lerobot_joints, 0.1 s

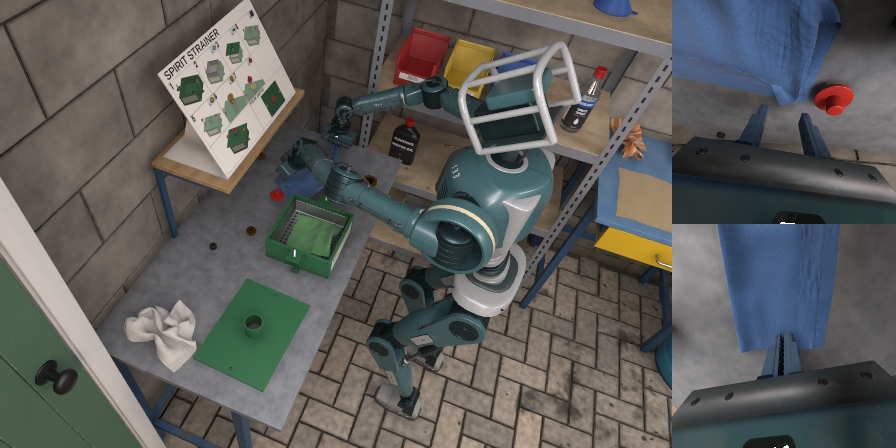R joints 81 28 -105 57 -80 64 -68, 590 -212 18, 3 12 -99, 100 8 4, 3. L joints 86 -4 -122 42 91 -44 48, 666 -1 45, 46 -7 -89, 14 99 -1, 44. Torso joints 405. Base. Camera -6 985 1228, 27 -59 -76, -86 -51 9
{"right_j1.pos": 81.0, "right_j2.pos": 27.9, "right_j3.pos": -105.5, "right_j4.pos": 56.8, "right_j5.pos": -80.3, "right_j6.pos": 64.3, "right_j7.pos": -67.9, "right_grip.pos": 3, "left_j1.pos": 85.7, "left_j2.pos": -4.3, "left_j3.pos": -122.5, "left_j4.pos": 42.2, "left_j5.pos": 90.5, "left_j6.pos": -44.3, "left_j7.pos": 47.5, "left_grip.pos": 40, "t1.pos": 404.7, "forward.pos": 0.0, "left.pos": 0.0, "turn_left.pos": 0.0}

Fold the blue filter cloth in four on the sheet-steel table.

{"right_j1.pos": 80.7, "right_j2.pos": 27.8, "right_j3.pos": -105.5, "right_j4.pos": 56.7, "right_j5.pos": -80.4, "right_j6.pos": 64.1, "right_j7.pos": -67.9, "right_grip.pos": 6, "left_j1.pos": 83.3, "left_j2.pos": -5.1, "left_j3.pos": -121.2, "left_j4.pos": 39.0, "left_j5.pos": 89.1, "left_j6.pos": -44.0, "left_j7.pos": 46.0, "left_grip.pos": 40, "t1.pos": 405.7, "forward.pos": 0.0, "left.pos": 0.0, "turn_left.pos": 0.0}
